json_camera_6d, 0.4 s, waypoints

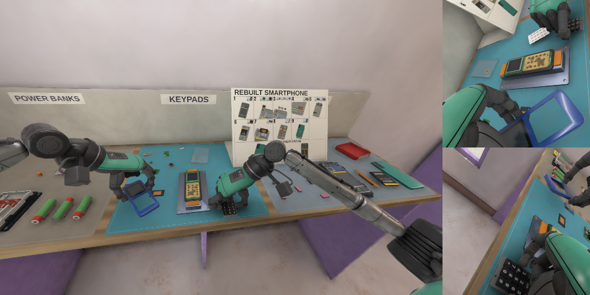R 21 180 481, -6 83 56, -99 3 -16, 23, tips 17 21 106, 17 73 107, 6 45 63, -10 42 56, -22 42 51. L -230 118 443, -5 83 55, -71 36 -61, 47, tips 15 -15 124, 23 -76 126, 7 -76 126, -10 -43 56, -22 -42 51. Base. Camera 414, 6 -83 -55
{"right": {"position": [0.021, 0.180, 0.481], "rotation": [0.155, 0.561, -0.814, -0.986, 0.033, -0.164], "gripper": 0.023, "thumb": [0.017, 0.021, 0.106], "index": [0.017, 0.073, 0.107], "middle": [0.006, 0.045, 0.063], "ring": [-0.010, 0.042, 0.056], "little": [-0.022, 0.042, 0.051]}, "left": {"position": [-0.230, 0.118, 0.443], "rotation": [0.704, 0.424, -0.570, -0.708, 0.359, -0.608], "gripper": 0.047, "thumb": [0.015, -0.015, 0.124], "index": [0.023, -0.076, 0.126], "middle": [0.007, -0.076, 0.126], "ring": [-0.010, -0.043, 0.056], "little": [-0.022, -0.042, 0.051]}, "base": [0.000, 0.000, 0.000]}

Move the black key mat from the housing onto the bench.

{"right": {"position": [0.021, 0.183, 0.482], "rotation": [0.155, 0.561, -0.813, -0.986, 0.035, -0.164], "gripper": 0.008, "thumb": [0.017, 0.026, 0.105], "index": [0.018, 0.069, 0.106], "middle": [0.006, 0.045, 0.063], "ring": [-0.010, 0.042, 0.056], "little": [-0.022, 0.042, 0.051]}, "left": {"position": [-0.230, 0.118, 0.442], "rotation": [0.704, 0.424, -0.569, -0.708, 0.359, -0.608], "gripper": 0.031, "thumb": [0.016, -0.035, 0.121], "index": [0.022, -0.067, 0.124], "middle": [0.007, -0.067, 0.124], "ring": [-0.010, -0.043, 0.056], "little": [-0.022, -0.042, 0.051]}, "base": [0.000, 0.000, 0.000]}
